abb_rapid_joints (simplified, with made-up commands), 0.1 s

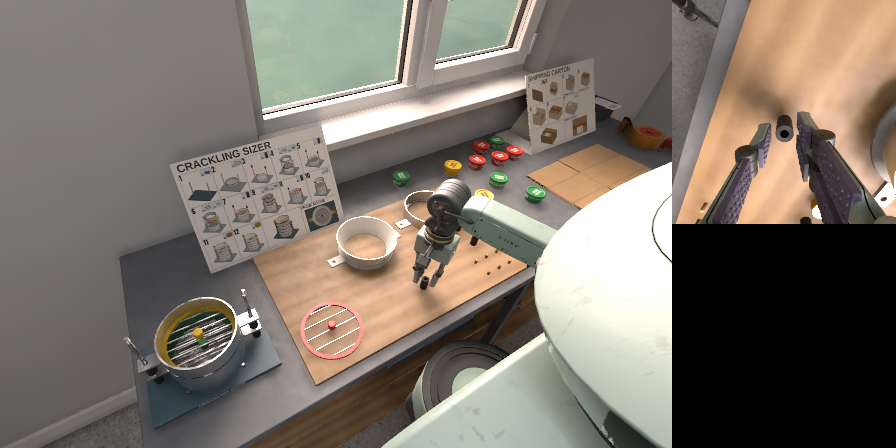R joints 100 92 -82 124 -84 96 -92, 536 -247 53, 0 0 -100, 90 43 0, 27. Torso joints 602. Base. Camera 180 211 736, 64 -35 -69, -48 -88 0
MoveAbsJ [100.4,92.1,-81.6,123.8,-83.6,95.9,-91.8], v10, fine, tool0;
g_MoveTo 26.9;
Set_torso [602.2];
Set_base [0.0,0.0,0.0];

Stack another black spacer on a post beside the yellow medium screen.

MoveAbsJ [100.5,91.7,-82.4,124.1,-84.4,95.4,-91.8], v60, fine, tool0;
